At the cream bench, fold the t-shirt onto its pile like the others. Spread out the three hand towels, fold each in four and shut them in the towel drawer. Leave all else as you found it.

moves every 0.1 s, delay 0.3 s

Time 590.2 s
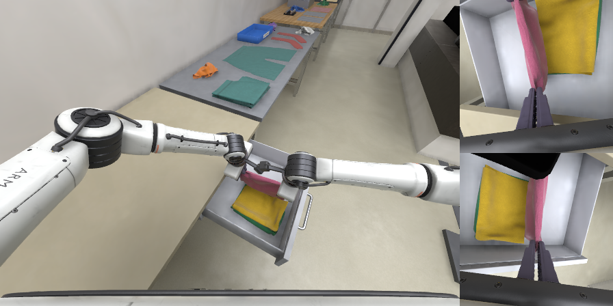C550 R547644327516594531544465583007e606564283 L509650349516594531456535417003e436551304 E500550

R491505483497500501500 L491504483497500502500
R491508485497500501500 L491508484497500502500
R492510486497500501500 L492510485497500501500
R493512487498500502500 L493512486497500501500
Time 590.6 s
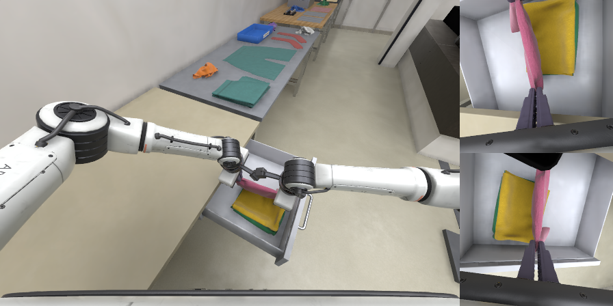C550 R543645320514595527544470584006e605566283 L505651341514595527455530416003e432550304 E500550

R494512488498500502500 L493512487498500501500
R494512489498500501500 L494512488498500501500
R494513489498500501500 L494513489498500501500
R495513490498500501500 L495514490498500502500e502504498
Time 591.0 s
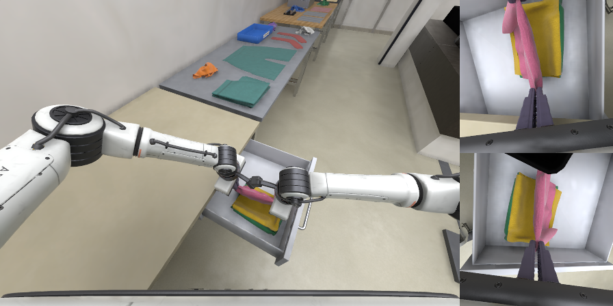C550 R540649314512596523545474585006e604569282 L502655335512596523455526415003e430553304 E500550

R496513491498500501500 L495514491498500502500e503504499
R496514492498500501500 L496513492498500501500
R496514493498500501500 L496513493498500501500
R497513494498500501500 L496512494
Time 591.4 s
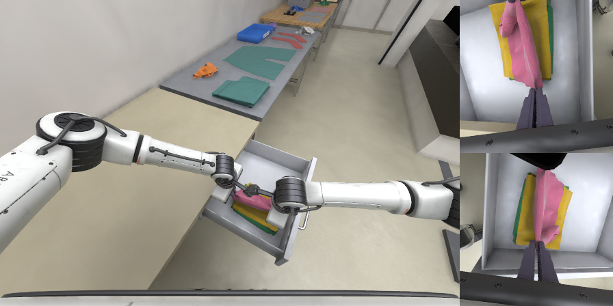C550 R537656309511597520546477586006e602572281 L499662330510597520454522414003e430556303 E500550

R497513495e497503500 L497511494499500501500
R497513495499500501500 L497511494
R497514495499500501500 L497511495498500500500
R498514496499500501500 L498511496
